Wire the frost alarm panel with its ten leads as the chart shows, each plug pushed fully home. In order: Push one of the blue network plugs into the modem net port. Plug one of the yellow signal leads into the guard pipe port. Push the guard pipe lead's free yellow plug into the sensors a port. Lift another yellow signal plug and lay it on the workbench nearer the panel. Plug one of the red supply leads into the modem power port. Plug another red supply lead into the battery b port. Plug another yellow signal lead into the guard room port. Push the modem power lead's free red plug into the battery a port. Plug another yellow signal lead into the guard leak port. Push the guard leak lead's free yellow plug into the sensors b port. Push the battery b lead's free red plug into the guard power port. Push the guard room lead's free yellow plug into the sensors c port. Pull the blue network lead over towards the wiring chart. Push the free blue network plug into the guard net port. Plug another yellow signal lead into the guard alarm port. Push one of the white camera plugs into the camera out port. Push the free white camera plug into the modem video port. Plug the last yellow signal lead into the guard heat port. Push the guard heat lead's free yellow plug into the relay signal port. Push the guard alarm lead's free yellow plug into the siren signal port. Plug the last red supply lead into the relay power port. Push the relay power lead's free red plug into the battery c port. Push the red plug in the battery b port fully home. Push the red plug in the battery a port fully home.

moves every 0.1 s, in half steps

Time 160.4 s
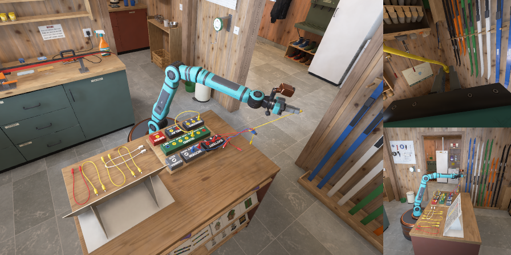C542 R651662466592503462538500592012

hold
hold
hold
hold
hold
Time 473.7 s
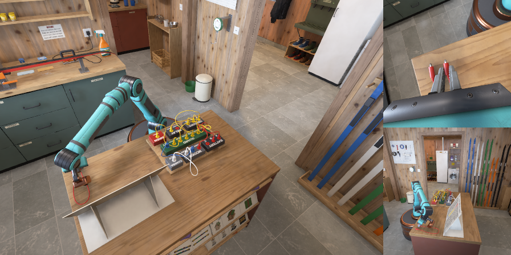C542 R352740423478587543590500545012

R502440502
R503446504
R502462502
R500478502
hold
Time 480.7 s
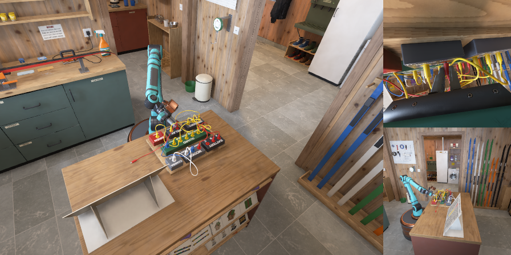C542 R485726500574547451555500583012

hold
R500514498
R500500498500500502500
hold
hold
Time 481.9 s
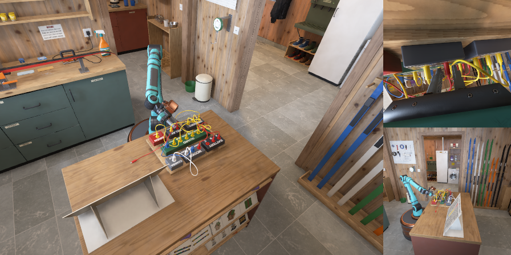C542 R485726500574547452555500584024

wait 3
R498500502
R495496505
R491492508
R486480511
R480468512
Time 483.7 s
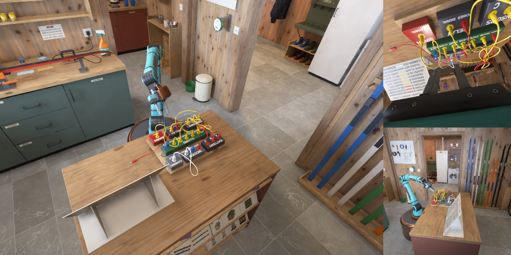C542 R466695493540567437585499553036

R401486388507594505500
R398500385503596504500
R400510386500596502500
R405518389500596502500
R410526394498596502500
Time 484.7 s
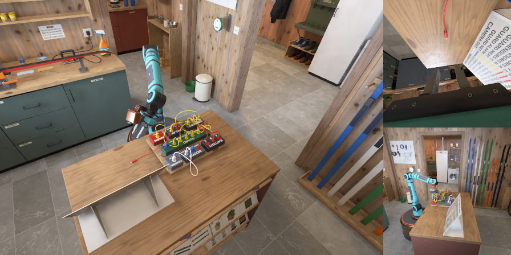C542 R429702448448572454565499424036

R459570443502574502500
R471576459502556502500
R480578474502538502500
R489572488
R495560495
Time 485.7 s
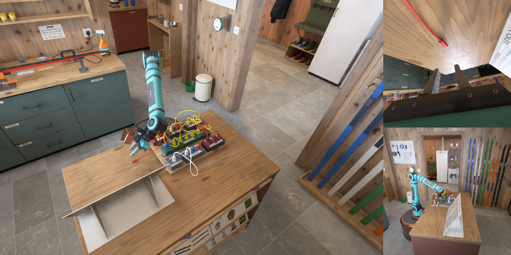C542 R423723439434572478531500405036

hold
hold
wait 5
R501508504
R501522504
R501546504
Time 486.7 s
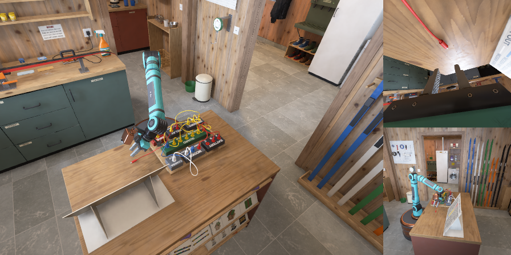C542 R423725439434572478531500405036

R500564502
R500572502
R501570504
R501558504
R500544502
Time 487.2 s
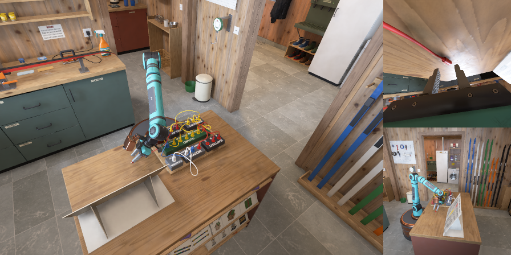C542 R423738439434572478531500405036

R500526502
hold
hold
R500500502
R500498502500500500464
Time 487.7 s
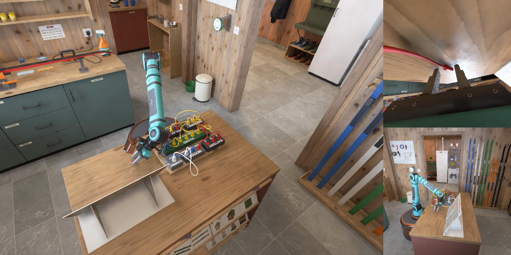C542 R423742439434572478531500405036

hold
hold
hold
hold
R500488502
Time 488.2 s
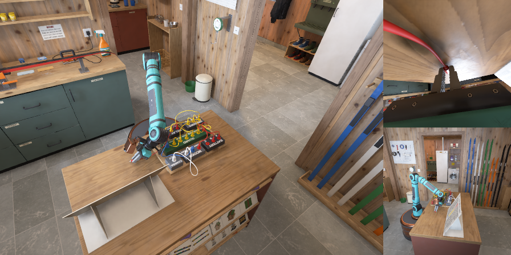C542 R423742439434572478531500405012

R500476502
R500456502
R500442502
R500442500
R498452500
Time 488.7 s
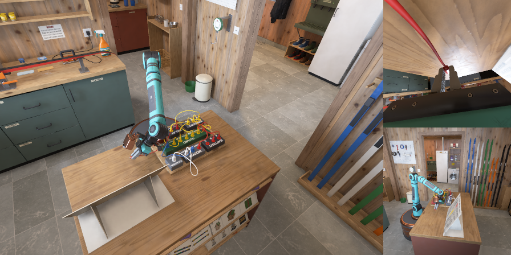C542 R423733439434572478531500405012

R498470500
hold
hold
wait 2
R503488504500498498500
R507476503501498494500
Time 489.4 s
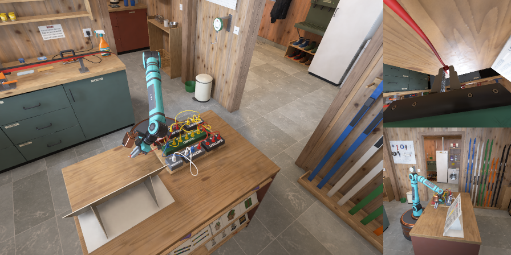C542 R423731439434572478531500405012

R511454502503496487500
R516434501506494480500
R525412501509492474500
R535400503512488469500
R556398505515484464500
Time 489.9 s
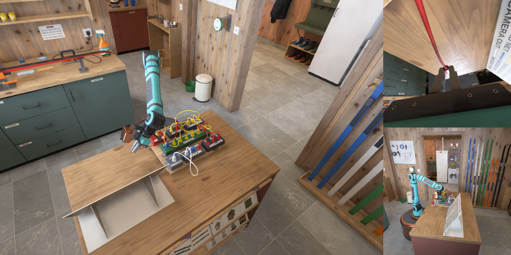C542 R426720439444580479535500406012

R579402506518480459500
R608410510521476455500
R632418513525470452500
R649426518528466449500
R659430520530464449500
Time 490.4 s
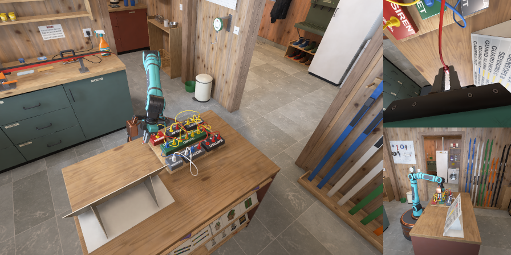C542 R445701441472595485549501413012

R663440519532466450500
R666450520535466454500
R668468520536468458500
R672480519535468462500
R671490517536470466500
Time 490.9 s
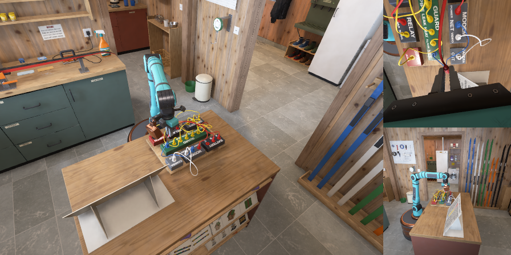C542 R482690445507599507570500429012

R670496519536470468500
R662506521537472470500
R652518525535474472500
R639536530534476477500
R626552535532478479500
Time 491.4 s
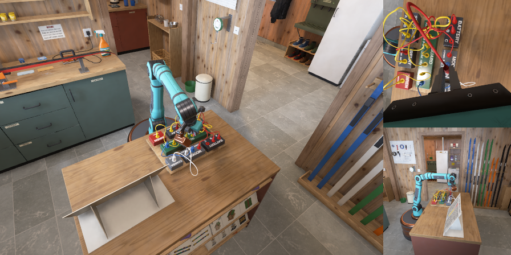C542 R514692449522592534583500445012

R610564538533480481500
R597572541531482481500
R579576543529484484500
R558578543528486486500
R535574542524488489500
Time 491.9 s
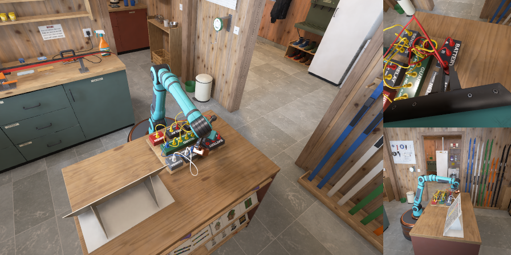C542 R533706457527579555590500457012

R516570539522492489500
R502560538519494492500
R493548536515496493500
R488534531509496496500
R487522525507498496500
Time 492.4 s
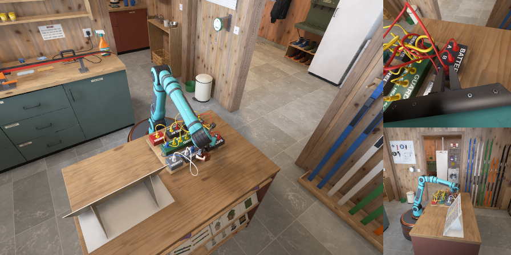C542 R535718464528570566592500461012

R488514519
hold
R493504508
R497500505
hold
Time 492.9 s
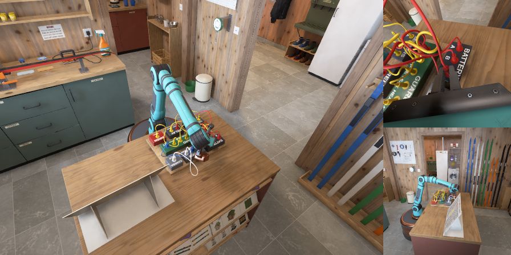C542 R534721467528568568592500461012

hold
hold
hold
hold
R496500503
R497502505502500500500
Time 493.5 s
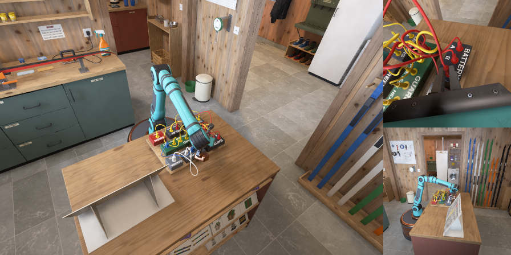C542 R534721467528568568592500461012

R497506505
R497510505502498500500
R496512503
R498512502
R498512502
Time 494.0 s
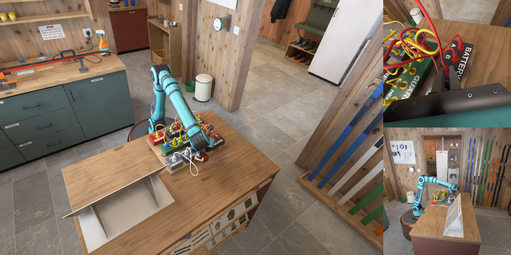C542 R533723467528567569593500462012

R498512502
R498514502
R498514502
R498512500
R496514503
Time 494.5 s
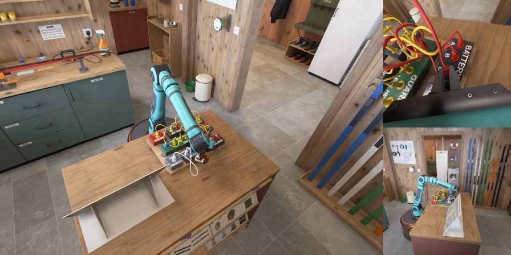C542 R534726467528567569593500462012

R496514503
R496518503
R496520503
R496522503
R496518503
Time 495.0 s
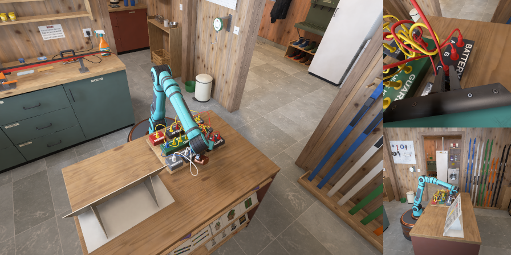C542 R534728467529566569592499462012

R498498502500500500500
R498498502498500502500
hold
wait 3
R496498503
hold
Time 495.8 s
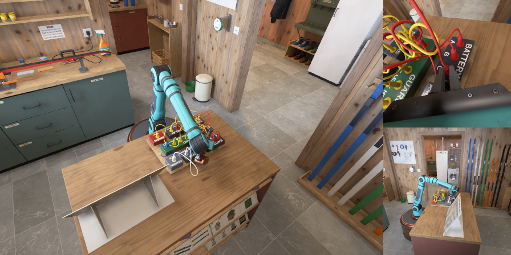C542 R534728467528567569592500462012

hold
R496496503
R496496503500500500512
hold
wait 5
R495496497
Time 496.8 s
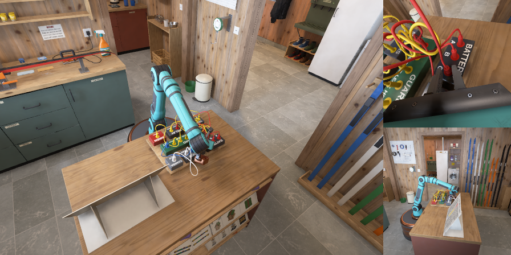C542 R533727467528567569592500462023

R492492489
R489488478496496501500
R489482466495490503500
R494480460489478504500
R500482461487468505500
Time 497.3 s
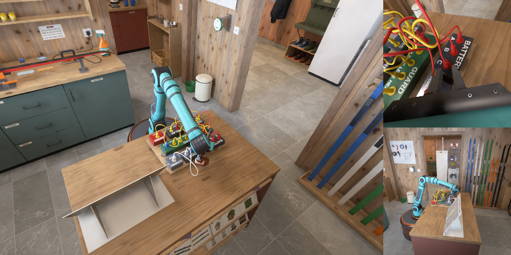C542 R532725461523570568595500468023

R513486475482460504500
R525490491480458504500
R535492509480456502500
R539494520480458502500
R542494526482458502500
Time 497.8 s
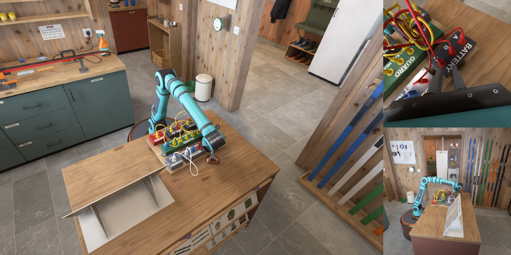C542 R538724461501579561600500497024

R542494526482458500500
R538496527483456497500
R532498526483456497500
R519498523485464497500
R508500517489474498500
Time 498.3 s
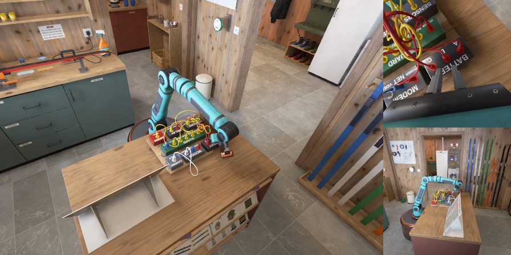C542 R545724466486586550596501526024

R500500510493484497500
R499500506498490498500
R499498504498494498500
hold
hold
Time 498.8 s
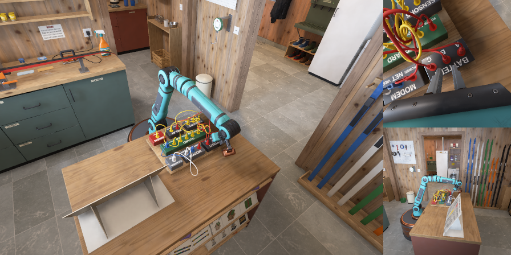C542 R545724466484587547595500532024

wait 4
R496498501
hold
hold
R495498505
R494500509
R494502518
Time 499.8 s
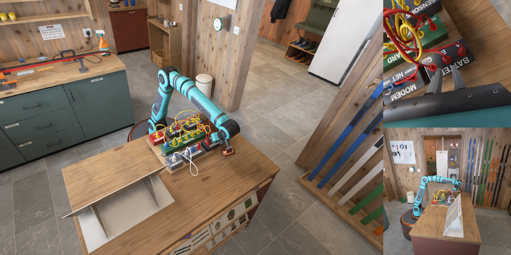C542 R545724467484587547595500532024

R490506522
R489506527
R489508527
R491506524
R494504518
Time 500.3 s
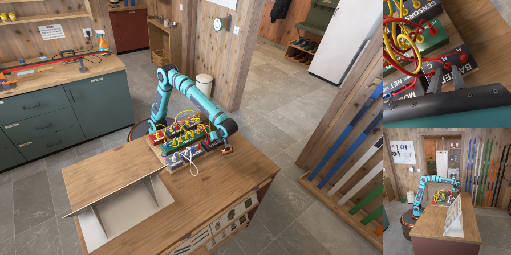C542 R543726472484587547595500532024

hold
hold
hold
R498498500500500500476
hold
